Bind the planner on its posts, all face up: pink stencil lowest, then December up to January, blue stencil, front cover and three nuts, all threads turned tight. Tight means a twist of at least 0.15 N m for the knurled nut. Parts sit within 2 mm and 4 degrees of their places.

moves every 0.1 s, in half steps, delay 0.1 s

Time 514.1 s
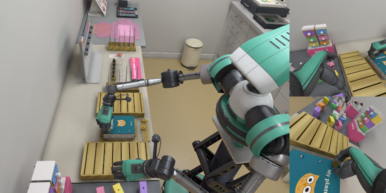C541 R474740455500600501468501405014t515534623i524567625m506559625r490540560l479539554e558686510 L505707383492583555599500515096t515512623i521394624m504394625r487393622l472396602e605711342

R506500496499592502500i499492498r500501498l500501498e546546543
R504500495499598502500t503514495r500501498e539552515
R501500496499600502500l500501499
R500500494499604502500
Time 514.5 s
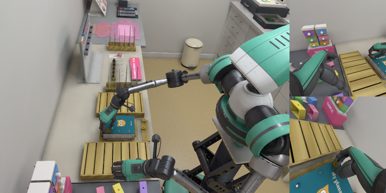C541 R475740455500600501415501447014t514534624i524565625m506559624r490541557l478541552e566695515 L505707383492583555599500515096t515512623i521394624m504394625r487393622l472396602e605711342

R498500493500608500500t504515495r499501499l500501499
R498500493500610500500
R496500494502610501500
R496498494502610501500
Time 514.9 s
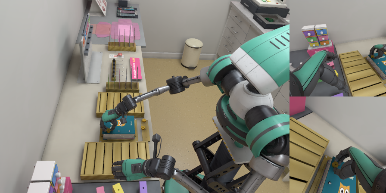C541 R475740455501600499403501525014t513533623i524564625m506559624r490542556l478542551e564700502 L505707383491583555599500515096t515512623i521394624m504394625r487393622l472396602e605711342

R496498494502610501500t505512497i499496499m500497499r500501500
R493498495502608501500t502505499i500499500m500499500
R493498495502600501500t501500500i500501500m500501500r500499500
R495498496502558501500t502500500i500503500m500501500r500499500
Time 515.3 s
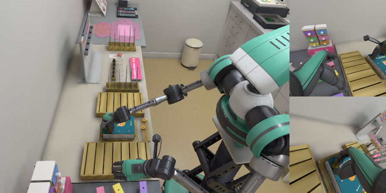C541 R475740454500600499451501587015t510531624i523563624m506559625r490543556l478542551e558694479 L505707383491583555599500515096t515512623i521394624m504394625r487393622l472396602e605711342

R497498497503506499500t503500499i500504500m500502499
R498498499501454498500t503499499i500504500m500501499e511520551
R500498500501414498500t503496500i500506501m500506500r500500501l500499501
R504500501501396498500t504495500i500504501m500508500r500498503
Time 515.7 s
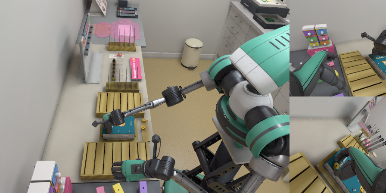C541 R475740454500600500452500588022t511528624i523567624m506563625r490542556l478542551e558695481 L505707383492583555599500515096t515512623i521394624m504394625r487393622l472396602e605711342

R504500501501394498500t503495501i500502501r500499506l501498505
R502500501501392498500t502498500i500499500m500503500r500499504l501499504
R501500503501392498500r500500503l501498504e520490589
R501500503499392497500t500501500r500500502l501499503
